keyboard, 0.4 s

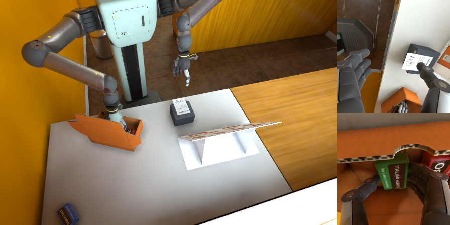R -268 902 483, -7 94 -32, 98 -1 -22, 55, tips 0 -37 144, 23 35 147, 0 36 147, -23 36 147. L 107 762 768, 4 99 -13, 43 -14 -89, 99, tips 0 59 145, 23 -58 147, 0 -57 147, -23 -57 147. Base. Camera 1713, 3 82 57, 100 -4 0

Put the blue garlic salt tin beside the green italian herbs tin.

R> d1 r70 w4 q1 z7 thumb 0 -2 0 index 0 1 0 middle 0 2 0 ring 0 2 0
